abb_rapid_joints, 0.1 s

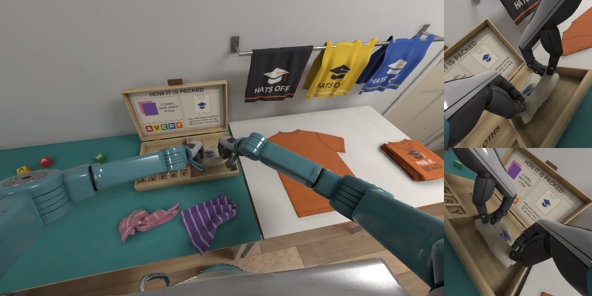R joints 43 23 -58 82 26 -45 32, 554 -66 860, 10 15 -98, 91 39 15, 1, tips 16 40 123, 21 56 125, 4 55 125. L joints 62 23 -91 83 18 -46 74, 547 35 860, 12 -13 -98, -95 26 -15, 0, tips 15 -40 123, 20 -55 126, 4 -52 124. Torso joints 379. Base. Head -7 50. Camera 122 -9 1431, 64 -7 -77, -11 -99 0
T_ROB_R: MoveAbsJ [43.0,22.8,-58.2,82.0,26.1,-44.9,32.3], vmax, fine, tool0;
T_ROB_R: g_MoveTo 0.8;
T_ROB_R: Set_thumb [16.0,40.1,123.2];
T_ROB_R: Set_index [20.9,56.4,124.6];
T_ROB_R: Set_middle [3.8,55.4,125.0];
T_ROB_L: MoveAbsJ [62.4,22.5,-91.1,83.0,17.9,-46.1,74.0], vmax, fine, tool0;
T_ROB_L: g_MoveTo 0.0;
T_ROB_L: Set_thumb [14.7,-40.5,123.4];
T_ROB_L: Set_index [19.6,-55.4,125.6];
T_ROB_L: Set_middle [3.9,-51.9,124.2];
Set_torso [379.2];
Set_base [0.0,0.0,0.0];
Set_head [-6.6,50.1];

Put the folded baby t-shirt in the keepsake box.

T_ROB_R: MoveAbsJ [42.8,22.6,-58.6,81.0,26.6,-44.6,31.7], vmax, fine, tool0;
T_ROB_R: g_MoveTo 0.0;
T_ROB_R: Set_thumb [16.1,45.1,122.1];
T_ROB_R: Set_index [20.5,52.3,123.3];
T_ROB_R: Set_middle [3.9,54.0,123.5];
T_ROB_L: MoveAbsJ [62.2,21.7,-91.4,81.6,18.9,-46.1,73.2], vmax, fine, tool0;
T_ROB_L: Set_thumb [17.0,-57.2,116.6];
T_ROB_L: Set_index [19.8,-42.0,120.3];
T_ROB_L: Set_middle [4.4,-48.2,122.2];
Set_base [0.0,0.2,0.0];
